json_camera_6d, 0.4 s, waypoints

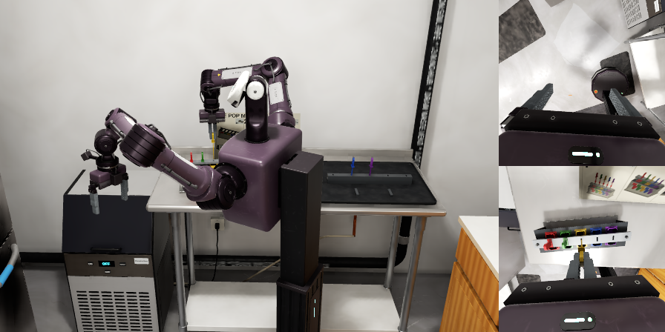R -162 -133 2213, 1 90 43, 99 -5 10, 6. L -445 118 1594, -4 92 38, 54 -30 78, 110. Base. Camera 1067, 0 -91 -42
{"right": {"position": [-0.162, -0.133, 2.213], "rotation": [-0.108, -0.423, 0.900, 0.994, -0.052, 0.095], "gripper": 0.006}, "left": {"position": [-0.445, 0.118, 1.594], "rotation": [-0.839, -0.239, 0.488, 0.542, -0.302, 0.784], "gripper": 0.110}, "base": [0.000, 0.000, 0.000]}

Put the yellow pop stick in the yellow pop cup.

{"right": {"position": [-0.161, -0.126, 2.217], "rotation": [-0.107, -0.426, 0.898, 0.994, -0.051, 0.094], "gripper": 0.000}, "left": {"position": [-0.443, 0.118, 1.596], "rotation": [-0.838, -0.237, 0.492, 0.545, -0.304, 0.781], "gripper": 0.110}, "base": [0.000, 0.000, 0.000]}
